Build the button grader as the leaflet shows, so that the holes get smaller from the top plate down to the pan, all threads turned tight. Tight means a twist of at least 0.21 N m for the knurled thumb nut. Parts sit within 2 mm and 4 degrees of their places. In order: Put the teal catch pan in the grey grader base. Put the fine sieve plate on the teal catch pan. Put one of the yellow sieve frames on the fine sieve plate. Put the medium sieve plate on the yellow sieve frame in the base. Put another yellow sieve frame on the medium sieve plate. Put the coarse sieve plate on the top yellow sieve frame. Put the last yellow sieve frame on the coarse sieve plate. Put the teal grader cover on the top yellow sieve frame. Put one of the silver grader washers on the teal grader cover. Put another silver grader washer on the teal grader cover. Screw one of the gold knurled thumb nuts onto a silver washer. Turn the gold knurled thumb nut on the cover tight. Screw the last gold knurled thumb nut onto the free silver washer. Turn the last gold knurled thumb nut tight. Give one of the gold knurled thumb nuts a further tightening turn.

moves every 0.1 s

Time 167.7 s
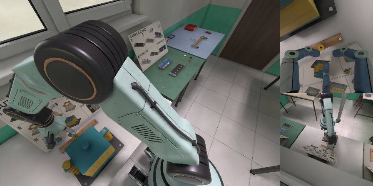C550 R407638295499600501400499495037t500473632i523513632m477513633e479528285

R479490485500451500500
R483500488500451500500
R490508492500451500500
R501513501500450501500
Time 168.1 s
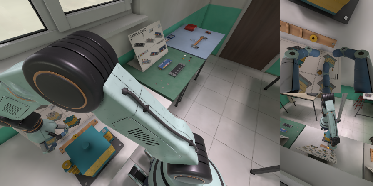C550 R401639290499600501431500428037t500473632i523513632m477513633e475531283

R513516509500450500500
R520515515500450500500
R521514516500451500500
R519513514500454500500
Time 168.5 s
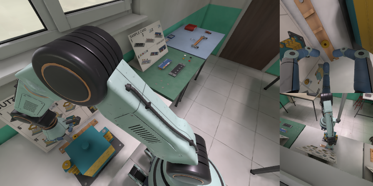C550 R409646297500600500499500400037t500473632i523513632m477513633e477531285

R515511510500460500500
R508507505501476500500
R502502501501492500500
R500500500
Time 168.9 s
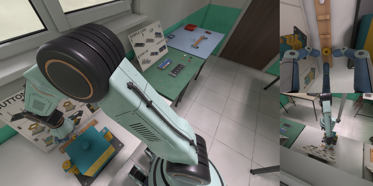C550 R412648299499600501529501404037t500473632i523513632m477513633e478530287

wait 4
R500501500
hold
hold
hold
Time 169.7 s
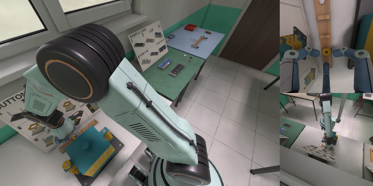C550 R412648299499600501528501404037t500473632i523513632m477513633e477530287

R500507500
R500513500
R500514500
R500513500t500505501i496498501m505498500
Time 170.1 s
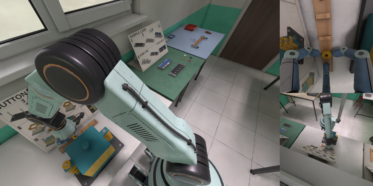C550 R412653299500600501529501404037t500473632i523513632m477513633e475532287

R500510500
R500507500t500505500i496498500m505498500
R500504500t500504500i496498500m503498500
Rt500503498i494497497m505497497
